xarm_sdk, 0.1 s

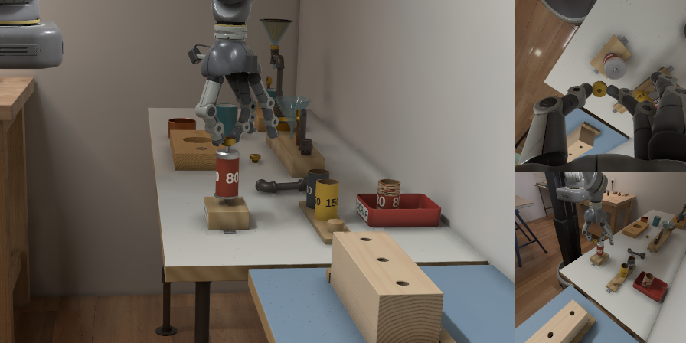R 455 -302 1012, 0 0 -100, 86 52 0, 24, tips 0 -26 176, 30 94 176, 0 21 178, -30 95 176. Camera 56 -1859 1330, 28 93 -24, 96 -28 3
arm.set_servo_cartesian([455.1, -301.7, 1011.8, -179.7, 0.2, 121.2])
arm.set_gripper_position(133)
arm.move_thumb(0.0, -25.8, 175.6)
arm.move_index(30.3, 94.0, 175.9)
arm.move_middle(0.0, 21.2, 177.6)
arm.move_ring(-30.3, 94.5, 176.3)

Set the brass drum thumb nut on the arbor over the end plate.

arm.set_servo_cartesian([458.8, -290.3, 1020.7, -179.9, -0.3, 146.7])
arm.set_gripper_position(51)
arm.move_thumb(0.0, -17.2, 172.9)
arm.move_middle(0.0, 9.0, 173.7)
arm.move_ring(-30.3, 94.1, 176.5)
